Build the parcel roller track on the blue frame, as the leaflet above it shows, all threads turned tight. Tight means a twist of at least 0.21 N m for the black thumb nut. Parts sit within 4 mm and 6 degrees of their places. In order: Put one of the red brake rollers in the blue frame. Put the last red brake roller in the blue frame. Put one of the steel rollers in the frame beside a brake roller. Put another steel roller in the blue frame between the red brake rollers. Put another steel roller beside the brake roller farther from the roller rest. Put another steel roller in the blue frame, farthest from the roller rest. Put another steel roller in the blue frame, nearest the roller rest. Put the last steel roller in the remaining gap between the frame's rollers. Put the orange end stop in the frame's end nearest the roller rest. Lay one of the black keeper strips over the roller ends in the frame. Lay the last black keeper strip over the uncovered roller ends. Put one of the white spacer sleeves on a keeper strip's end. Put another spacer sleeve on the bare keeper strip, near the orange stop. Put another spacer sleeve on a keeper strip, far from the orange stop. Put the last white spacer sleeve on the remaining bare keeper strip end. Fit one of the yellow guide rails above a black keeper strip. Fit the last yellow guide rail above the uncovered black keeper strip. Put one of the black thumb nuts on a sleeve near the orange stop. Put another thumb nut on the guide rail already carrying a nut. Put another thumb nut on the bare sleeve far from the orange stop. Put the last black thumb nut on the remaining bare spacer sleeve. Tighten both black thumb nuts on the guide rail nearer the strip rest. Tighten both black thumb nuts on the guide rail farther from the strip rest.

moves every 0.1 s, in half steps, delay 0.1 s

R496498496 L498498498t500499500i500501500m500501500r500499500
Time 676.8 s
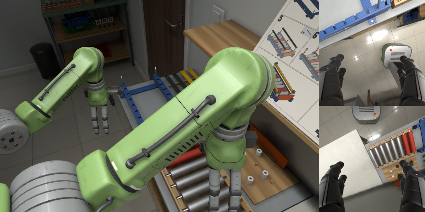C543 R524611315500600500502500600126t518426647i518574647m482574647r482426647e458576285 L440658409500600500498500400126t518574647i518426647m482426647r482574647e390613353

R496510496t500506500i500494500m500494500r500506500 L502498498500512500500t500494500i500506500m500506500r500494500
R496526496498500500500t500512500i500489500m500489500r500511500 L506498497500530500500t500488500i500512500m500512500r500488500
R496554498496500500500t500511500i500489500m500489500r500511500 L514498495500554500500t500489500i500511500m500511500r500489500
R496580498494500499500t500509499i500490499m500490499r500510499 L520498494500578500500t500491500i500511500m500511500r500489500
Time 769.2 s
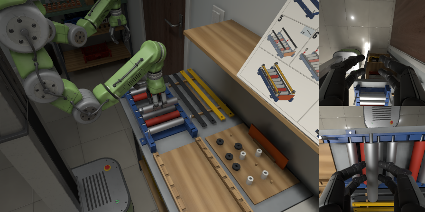C543 R487670442500600499463501593024t518480646i518520646m482520646r482480646e429634400 L437657565500600500592500538033t518525647i518475647m482475647r482525647e394619506

R460524590
R465530580
R475530557
R485526534
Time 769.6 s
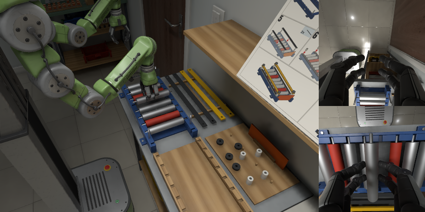C543 R480676461500600499463501593024t518480646i518520646m482520646r482480646e429635406 L437657565500600500592500538033t518525647i518475647m482475647r482525647e394619506

R493514515
hold
hold
hold
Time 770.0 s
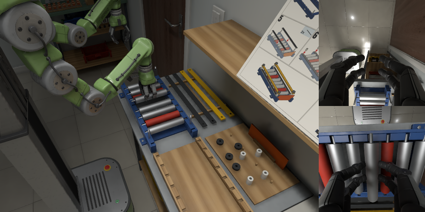C543 R479679464500600500463500593024t518480646i518520646m482520646r482480646e429635407 L437657565500600500592500538033t518525647i518475647m482475647r482525647e394619506

hold
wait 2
R500498496
hold
R498498496
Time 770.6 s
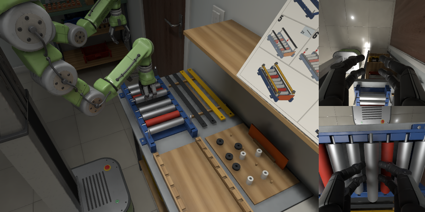C543 R479679464500600500463500593024t518480646i518520646m482520646r482480646e429635407 L437657565500600500592500538033t518525647i518475647m482475647r482525647e394619506

hold
hold
R500504496
R500510496500498498500
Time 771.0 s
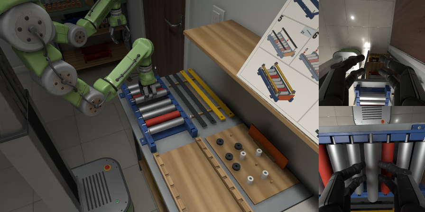C543 R479679464500600500463500593024t518480646i518520646m482520646r482480646e429635407 L437657565500600500592500538033t518525647i518475647m482475647r482525647e394619506

R500516496
R499522494
R500520496
R500514496
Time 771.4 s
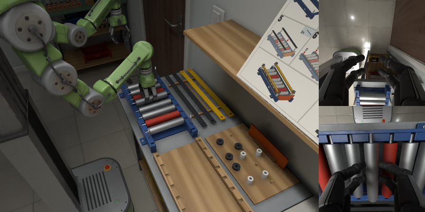C543 R479684463500600500462500593024t518480646i518520646m482520646r482480646e428635406 L437657565500600500592500538033t518525647i518475647m482475647r482525647e394619506

R500506498
hold
hold
hold
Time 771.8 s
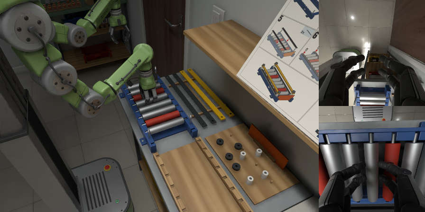C543 R479685463501600500462500593024t518480646i518520646m482520646r482480646e428635406 L437657565500600500592500538033t518525647i518475647m482475647r482525647e394619506

Rt500512495i500482493m500482493r500518493
Rt500501500i500499500m500499500r500501500
Rt500499500i500501500m500501500r500499500
Rt500499500i500501500m500501500r500499500
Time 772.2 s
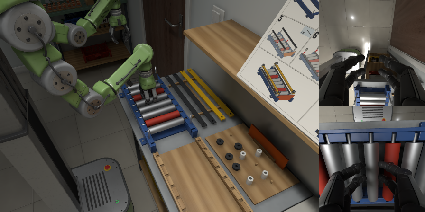C543 R479685463501600500462500593027t518478646i518522646m482522646r482479646e428635406 L437657565500600500592500538033t518525647i518475647m482475647r482525647e394619506

Ri500501500m500501500r500499500
Rt500499500
R498498496
R498490496i500502500r500498500
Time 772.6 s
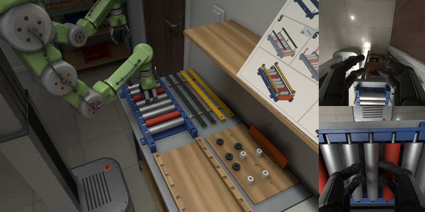C543 R479685463501600500462500593028t518478646i518522646m482522646r482479646e428636406 L437657565500600500592500538033t518525647i518475647m482475647r482525647e394619506

R500476496m500501500
R499458494
R501444488t500499500m500501500r500499500
R506434479
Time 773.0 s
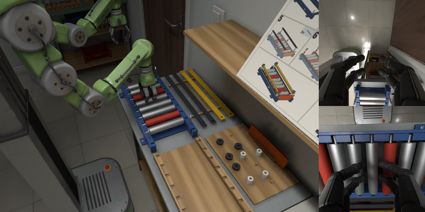C543 R479677462501600500462500593030t518477646i518523646m482523646r482477646e429635406 L437657565500600500592500538033t518525647i518475647m482475647r482525647e394619506

R508440477m500501500r500499500
R506454481
R505472487
hold
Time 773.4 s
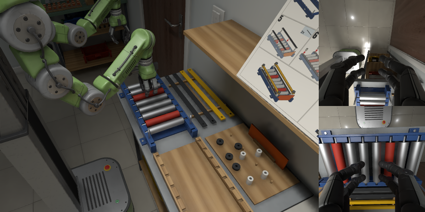C543 R481667458501600500462500593031t518477646i518523646m482524646r482477646e430632406 L437657565500600500592500538033t518525647i518475647m482475647r482525647e394619506

Rt500499500
hold
hold
B503497500
B511488500
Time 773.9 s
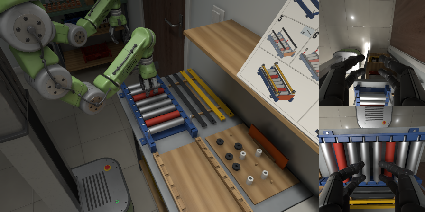C543 R481666458501600500462500593032t518476646i518523646m482524646r482476646e431632406 L437657565500600500592500538033t518525647i518475647m482475647r482525647e395619506

B522476500
B531468500
B534465500
B531468499
